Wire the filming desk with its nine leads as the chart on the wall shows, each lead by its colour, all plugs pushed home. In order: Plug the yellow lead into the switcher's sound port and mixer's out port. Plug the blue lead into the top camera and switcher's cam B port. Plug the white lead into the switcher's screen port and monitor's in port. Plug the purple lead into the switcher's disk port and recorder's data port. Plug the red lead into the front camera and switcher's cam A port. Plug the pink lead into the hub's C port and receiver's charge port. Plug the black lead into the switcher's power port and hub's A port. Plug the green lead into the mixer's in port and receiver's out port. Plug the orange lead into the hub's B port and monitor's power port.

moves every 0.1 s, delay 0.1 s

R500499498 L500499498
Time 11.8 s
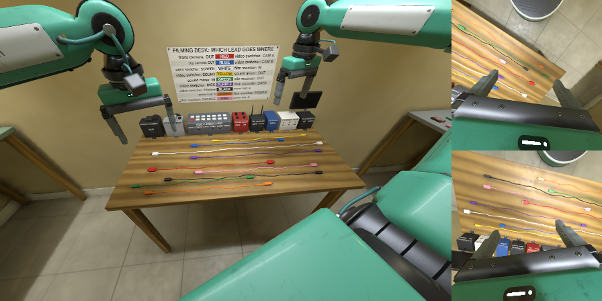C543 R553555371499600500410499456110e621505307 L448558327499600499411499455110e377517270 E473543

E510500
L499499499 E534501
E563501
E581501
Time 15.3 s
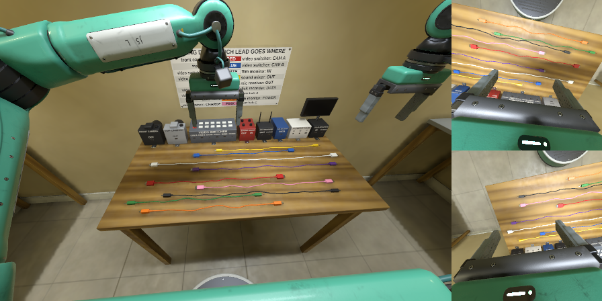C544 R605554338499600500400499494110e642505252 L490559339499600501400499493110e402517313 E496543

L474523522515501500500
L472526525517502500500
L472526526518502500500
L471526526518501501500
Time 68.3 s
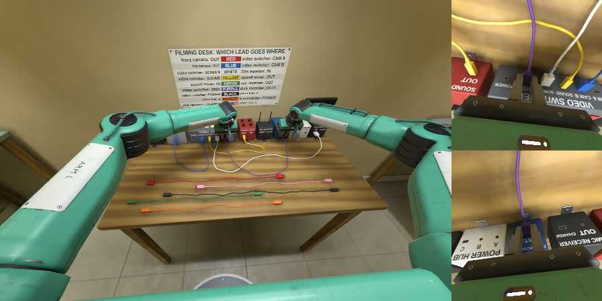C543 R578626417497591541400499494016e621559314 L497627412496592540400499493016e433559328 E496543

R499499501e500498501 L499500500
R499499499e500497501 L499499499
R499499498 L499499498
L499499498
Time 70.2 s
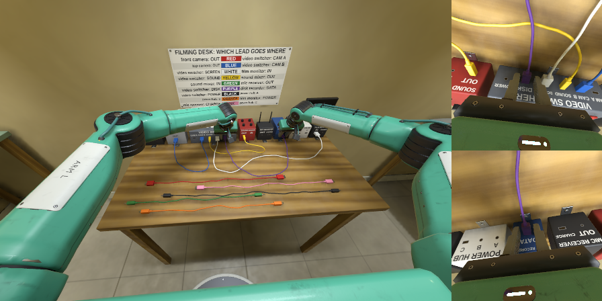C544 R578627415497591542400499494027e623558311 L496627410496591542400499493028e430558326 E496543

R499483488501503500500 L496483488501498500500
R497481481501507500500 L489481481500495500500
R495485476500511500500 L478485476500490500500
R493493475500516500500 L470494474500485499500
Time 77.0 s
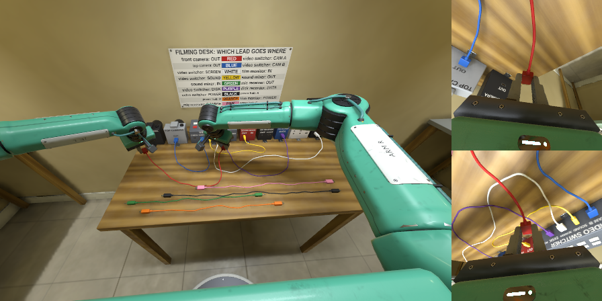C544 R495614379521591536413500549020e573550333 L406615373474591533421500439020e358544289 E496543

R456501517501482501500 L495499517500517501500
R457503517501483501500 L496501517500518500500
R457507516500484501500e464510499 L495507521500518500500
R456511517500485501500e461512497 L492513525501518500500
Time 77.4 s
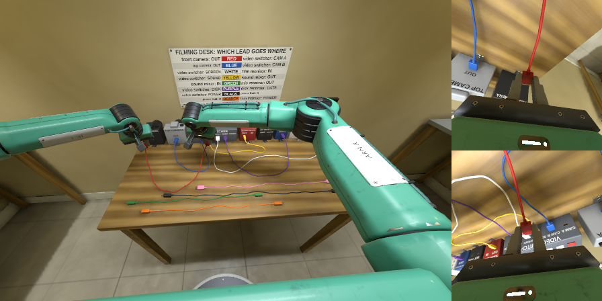C544 R475615387510591540403500524020e558552334 L403615381484591539407500462020e357545288 E496543

R457515518501484501500e459515496 L493518525501517500500
R461518518501484500500 L494519523500516500500
R476516518501488500500 L497516520500512500500
R491512518501492501500 L500512517501508500500e510508513
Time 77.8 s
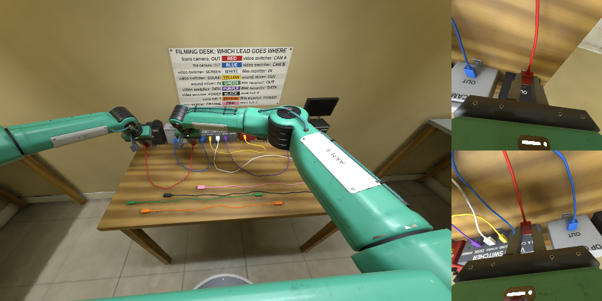C544 R457622395501591541400500501020e541557332 L400623392494591541401500486020e359550291 E496543

R500508513500495501500 L502508512501505500500e509504511
R502505508500497500500 L501504507
R501503503 L501501503500501500500
R501500500 L500499500
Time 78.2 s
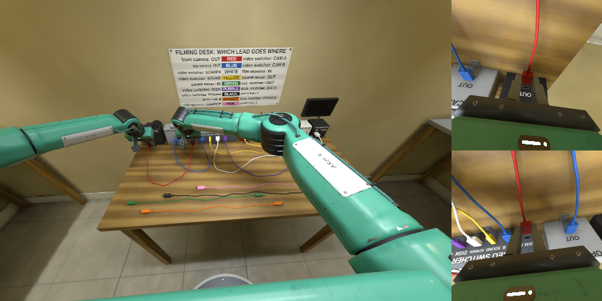C544 R455626401497591542400500494020e537562331 L400628398497591542400500493020e361552294 E496543

hold
hold
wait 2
R502498499 L502498499
hold
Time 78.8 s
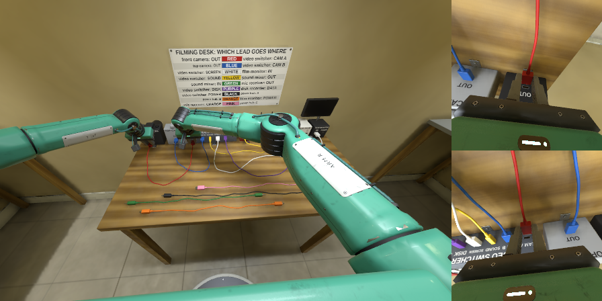C544 R455626401497591542400500495020e537562331 L400628398497591542400500493020e362552294 E496543

hold
hold
R504499502 L499498502
R505498506 L497498505
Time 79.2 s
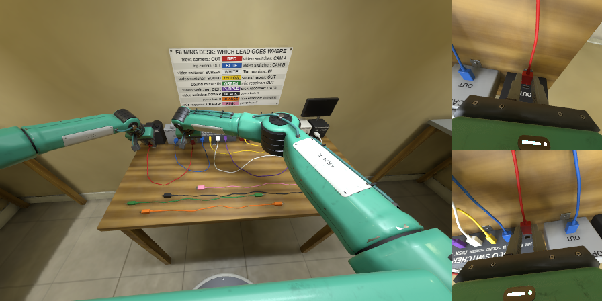C544 R456626401497591542400500495020e537562331 L400627398497591542400500493020e362552294 E496543

R504499507500500501500 L498499507
R502500506 L499500507
R501501506 L500501506
R500502506 L501501505
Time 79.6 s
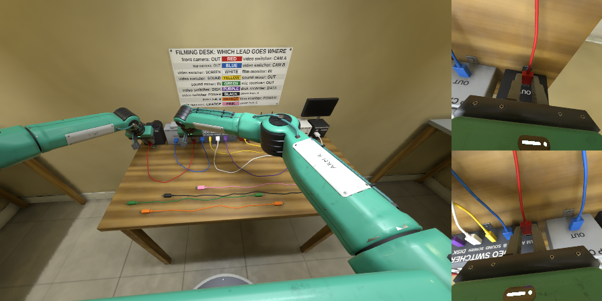C544 R457626404497591541400499495020e536563331 L399628401497591542400500493020e363553296 E496543

R500501505 L501500505
R501499506 L500499506
R502499507 L500499507
R501499508 L500499508
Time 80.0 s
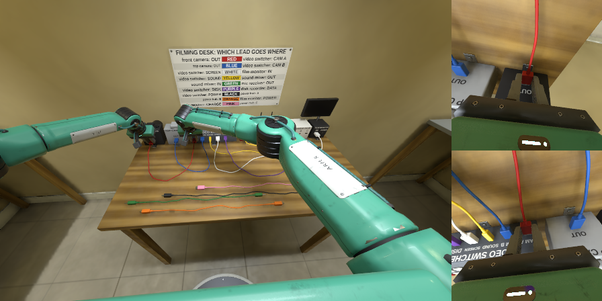C544 R456627407497591541400499494020e533564331 L399628403497591541400500493020e365554299 E496543

R501499509 L500499509
R501500509 L500499509
R501500508 L500499507
hold
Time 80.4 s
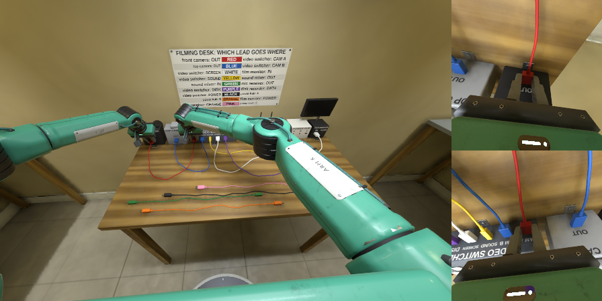C543 R456627409497592540400499495020e531565330 L399628406497591540400500493020e367554300 E496543

R501499503 L501499503
R502499500 L501499500
R502499498 L501499499
R502499497 L501499498
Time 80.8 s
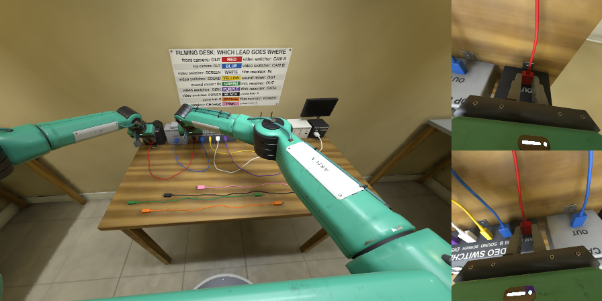C544 R456627408497591541400499494020e532564330 L399628405497591541400500493020e366554299 E496543

L502498498
hold
L502498498
hold
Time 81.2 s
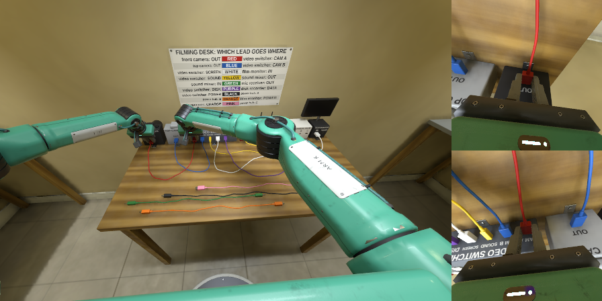C544 R456627407496591542400499494020e534564330 L399628404497591542400500493020e366554298 E496543

R502499498500500500511 L501498498500500500511
hold
hold
R501499498
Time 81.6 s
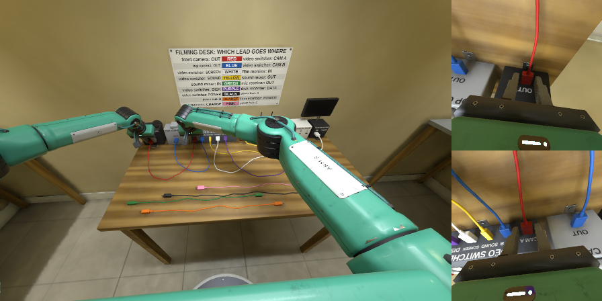C544 R457627407496591542400499494031e534564330 L399628404497591542400500493031e365554298 E496543

R501498498 L501498498
R501492495 L501493495
R503485491500501500494 L502486491500499500493
R511482485500505500500e513486504 L502481485500496500500
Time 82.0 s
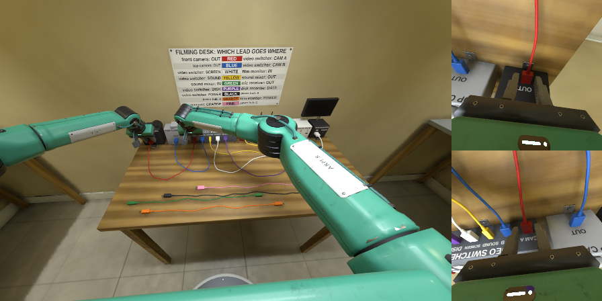C544 R456626406497591542400499494031e535563330 L399627403497591542400500493031e365553297 E496543

R520483481500509500500 L502481480500491501500
R529489479500514500500 L502489478500486501500
R536497479500517500500 L502496478500483500500
R538501479500519500500 L502500478500482500500
